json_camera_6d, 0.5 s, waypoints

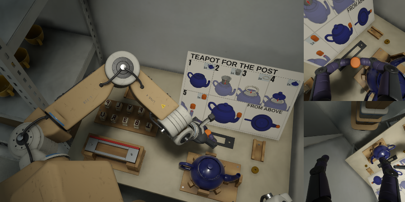R 247 327 756, 4 49 87, -56 -71 42, 126, tips 0 -74 146, 0 74 147. L 205 112 1085, 55 10 83, 51 75 -43, 18, tips 0 20 129, 0 -15 130. Base. Camera 1954, -4 -49 -87
{"right": {"position": [0.247, 0.327, 0.756], "rotation": [-0.830, 0.503, -0.243, -0.557, -0.714, 0.424], "gripper": 0.126, "thumb": [0.000, -0.074, 0.146], "index": [0.000, 0.074, 0.147]}, "left": {"position": [0.205, 0.112, 1.085], "rotation": [0.666, -0.656, -0.356, 0.508, 0.748, -0.428], "gripper": 0.018, "thumb": [0.000, 0.020, 0.129], "index": [0.000, -0.015, 0.130]}, "base": [0.000, 0.000, 0.000]}

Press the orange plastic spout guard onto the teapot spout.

{"right": {"position": [0.247, 0.327, 0.756], "rotation": [-0.830, 0.503, -0.243, -0.557, -0.714, 0.423], "gripper": 0.126, "thumb": [0.000, -0.074, 0.146], "index": [0.000, 0.074, 0.147]}, "left": {"position": [0.267, 0.208, 1.016], "rotation": [0.770, -0.363, -0.525, 0.079, 0.871, -0.486], "gripper": 0.003, "thumb": [0.000, 0.010, 0.125], "index": [0.000, -0.001, 0.123]}, "base": [0.000, 0.000, 0.000]}
